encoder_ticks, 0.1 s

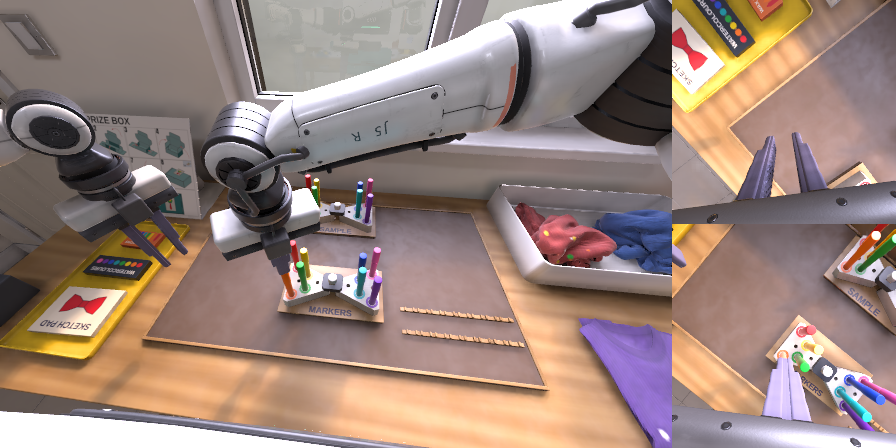R joints 114 -7 -103 94 -76 70 67, 366 128 171, 14 9 -99, 50 -86 0, 0. L joints 122 75 -120 117 98 -88 -80, 379 360 159, 0 0 -100, 87 -50 0, 25. Torso joints 319. Base. Camera 149 8 528, 68 6 -73, 9 -100 0
3342,1971,874,3114,1186,2840,2811,0,3437,2904,687,3382,3158,1048,1136,25,319,0,0,2048

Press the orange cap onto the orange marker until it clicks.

3339,1971,875,3108,1191,2843,2804,0,3437,2904,687,3382,3158,1048,1136,25,319,0,0,2048
